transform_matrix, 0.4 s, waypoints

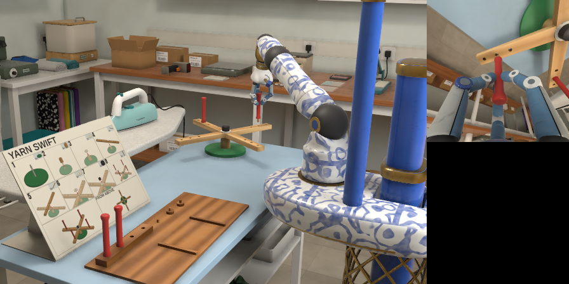R 493 -513 974, 13 -15 -98, 98 19 10, 10, tips 0 -12 146, 13 7 146, -11 6 145. Base. Camera -320 1474 1465, 44 -85 -30, -89 -46 2
matrix: -0.172 0.977 0.129 0.493 0.971 0.190 -0.146 -0.513 -0.167 0.100 -0.981 0.974; gripper: 0.010; thumb: 0.000 -0.012 0.146; index: 0.013 0.007 0.146; middle: -0.011 0.006 0.145
base: 0.000 0.000 0.000

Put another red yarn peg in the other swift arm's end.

matrix: -0.172 0.977 0.127 0.493 0.972 0.189 -0.138 -0.517 -0.159 0.099 -0.982 0.968; gripper: 0.000; thumb: 0.000 0.004 0.137; index: -0.007 -0.006 0.132; middle: 0.007 -0.004 0.134
